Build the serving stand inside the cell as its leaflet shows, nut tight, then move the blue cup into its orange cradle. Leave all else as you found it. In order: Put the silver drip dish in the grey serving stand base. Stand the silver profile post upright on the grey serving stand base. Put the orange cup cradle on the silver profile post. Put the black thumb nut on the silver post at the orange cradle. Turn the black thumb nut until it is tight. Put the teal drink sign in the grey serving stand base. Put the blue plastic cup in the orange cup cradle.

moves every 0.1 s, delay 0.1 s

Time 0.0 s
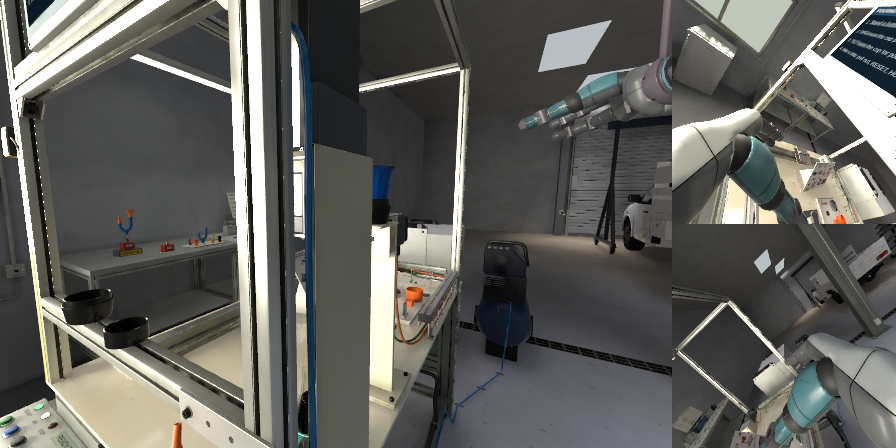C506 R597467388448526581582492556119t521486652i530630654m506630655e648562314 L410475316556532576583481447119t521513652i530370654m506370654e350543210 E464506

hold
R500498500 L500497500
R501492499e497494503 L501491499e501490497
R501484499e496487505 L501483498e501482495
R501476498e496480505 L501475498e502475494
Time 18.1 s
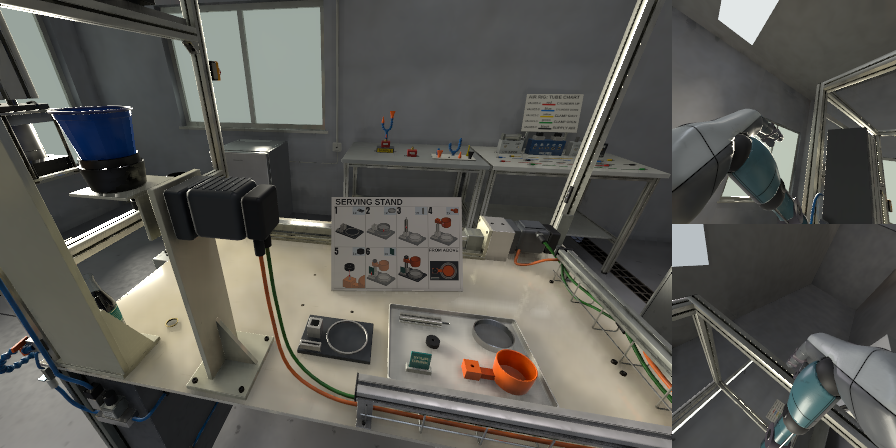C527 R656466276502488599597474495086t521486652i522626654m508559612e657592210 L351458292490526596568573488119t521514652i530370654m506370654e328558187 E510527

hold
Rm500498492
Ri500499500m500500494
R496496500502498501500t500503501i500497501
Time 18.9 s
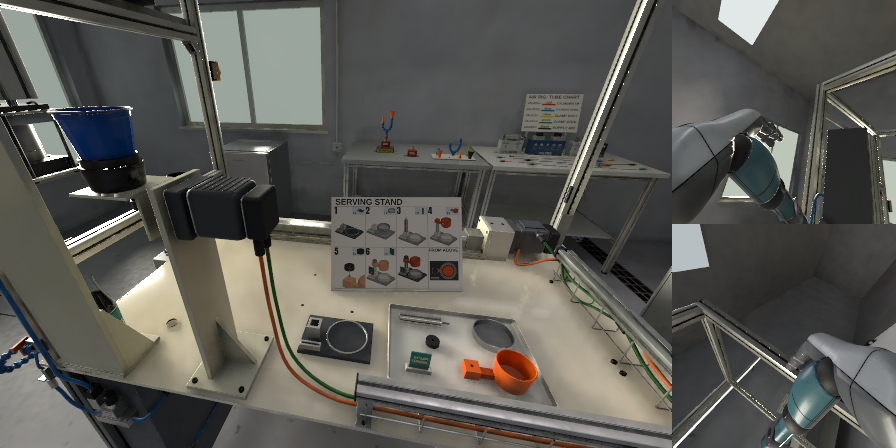C527 R647459278490478597598479505077t522491653i522622655m508555593e659588212 L351458292490526596568573488119t521514652i530370654m506370654e328558187 E510527

R460491534505482509500t500510502i500491502m500500497
R461505546500482510500t500502500i499500500m500499500e504487503
R463516553496483511500t500498499i500504499m500500501
R465522556493484511500
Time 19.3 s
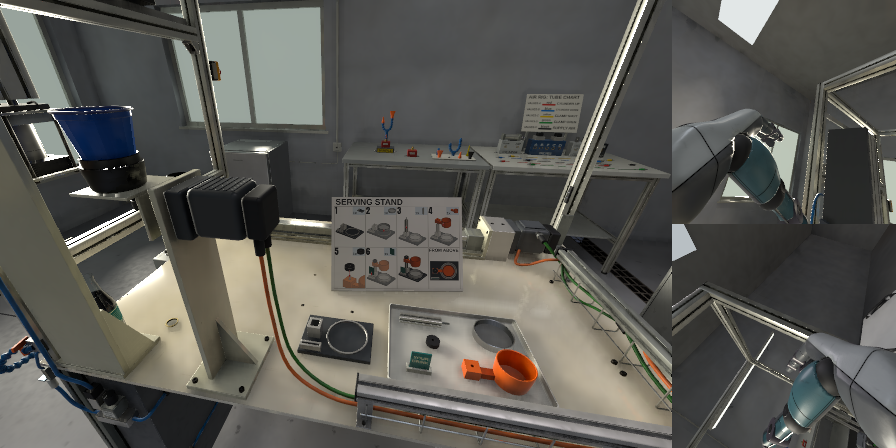C527 R630459295470473592596492529072t522495654i521621655m508554592e661581214 L351458292490526596568573488119t521514652i530370654m506370654e328558187 E510527

R467526556491486511500i500502499m500500501
R470529553489489511500
R472532549488491511500
R474533543487494509500
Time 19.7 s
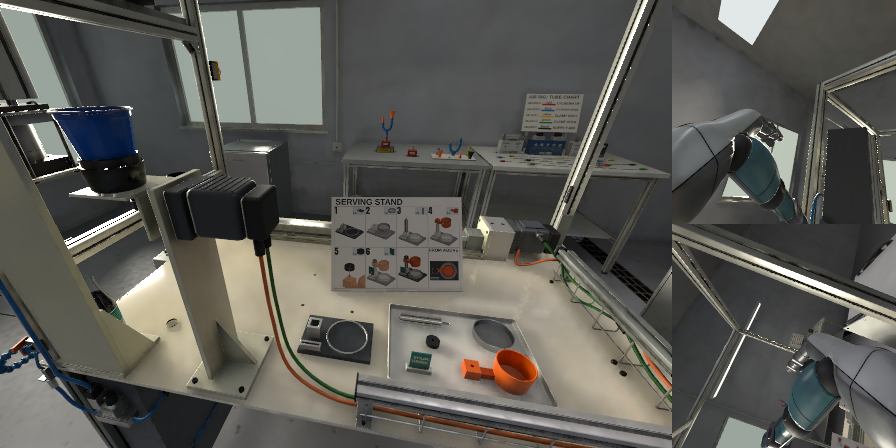C527 R617471316459480589589513544072t521493653i522618656m508554593e663573214 L351458292490526596568573488119t521514652i530370654m506370654e328558187 E510527

R476535539486496508500
R477538536486498506500
R478541535485499504500
R477544535484501502500
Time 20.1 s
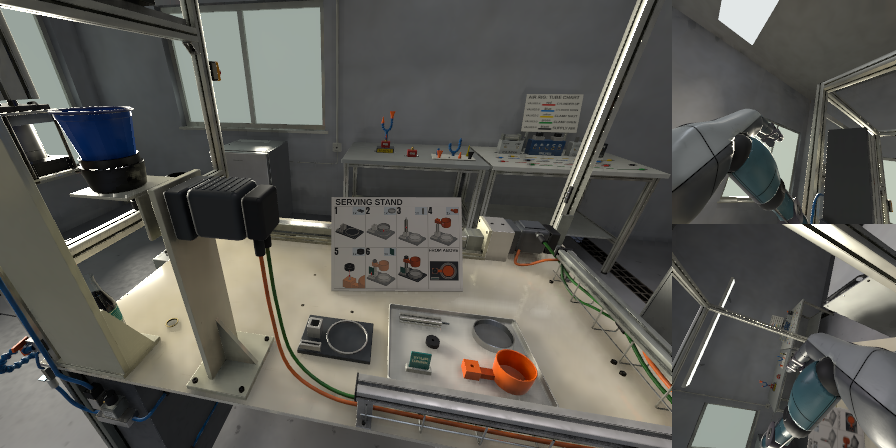C527 R607487332458493590586529542072t521493653i522617656m508554593e665564218 L351458292490526596568573488119t521514652i530370654m506370654e328558187 E510527

R476546536483502500500
R476550536482504497500
R477552536482505494500
R478555535483506490500
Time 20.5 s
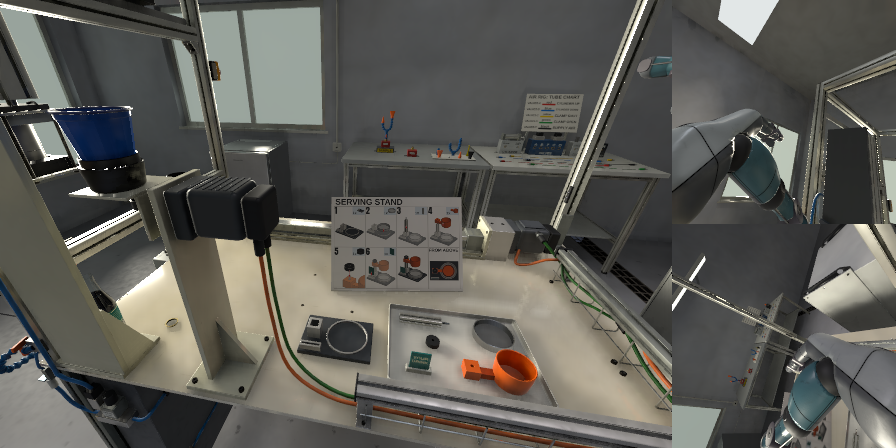C527 R598508347463516591589536530072t521493653i522617656m508554593e660566238 L351458292490526596568573488119t521514652i530370654m506370654e328558187 E510527

R481557533484506487500e484508542
R485560531486505485500e486508531
R489561528487504484500e488511523
R493564525488502483500e491513514
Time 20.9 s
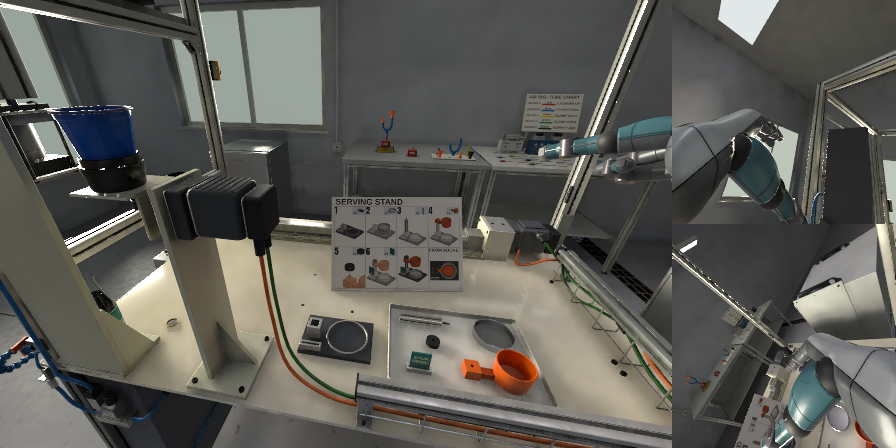C527 R592534360475541588596521517072t521493653i522617656m508554593e654570252 L351458292490526596568573488119t521514652i530370654m506370654e328558187 E510527

R497565522490500483500e494514505
R502567519490498483500e500514495
R506567515491495484500e502514487
R509568511492492486500e506513478
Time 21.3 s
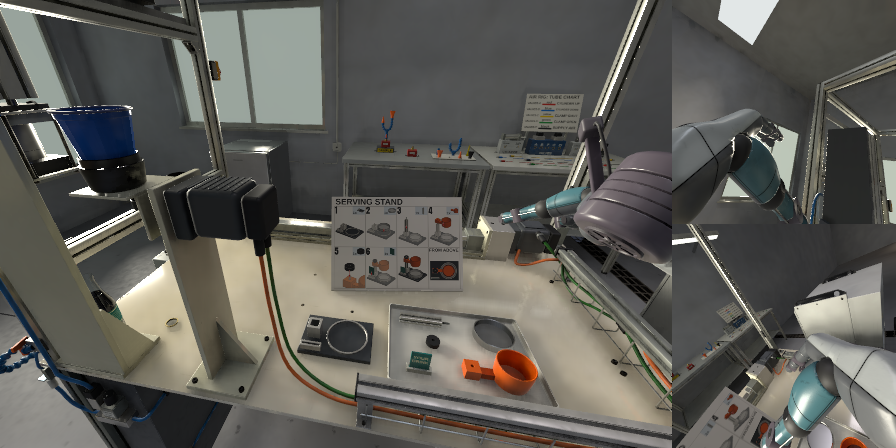C527 R593562368485559580598500518072t521493653i522617656m508554593e653576251 L351458292490526596568573488119t521514652i530370654m506370654e328558187 E510527

R512568508492490488500e509509472
R514567504492488491500e510507468
R516566501492487494500e511504465
R518566497492487497500e512499463
